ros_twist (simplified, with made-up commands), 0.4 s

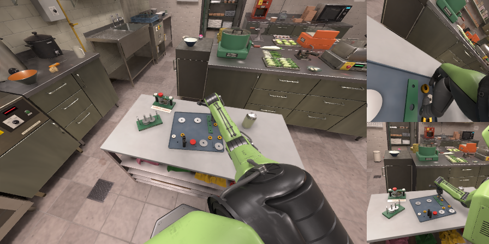R 528 -506 14, -19 -1 -98, 48 -87 -9, 19, tips 17 23 107, 17 71 108, 6 43 75, -10 40 66. Head -28 49. Camera 119 -37 633, 58 -31 -75, -48 -88 0

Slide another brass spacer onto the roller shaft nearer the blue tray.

twist: {linear: {x: 0.009, y: -0.005, z: 0.016}, angular: {x: -0.09, y: -0.07, z: 0.20}}
gripper: {position: 0.019}
thumb: {thumb_x: 0.000, thumb_y: 0.000, thumb_z: 0.000}
index: {index_x: 0.000, index_y: 0.000, index_z: 0.000}
middle: {middle_x: 0.000, middle_y: 0.000, middle_z: 0.000}
ring: {ring_x: 0.000, ring_y: 0.000, ring_z: 0.000}
head: {pan: 0.00, tilt: 0.00}
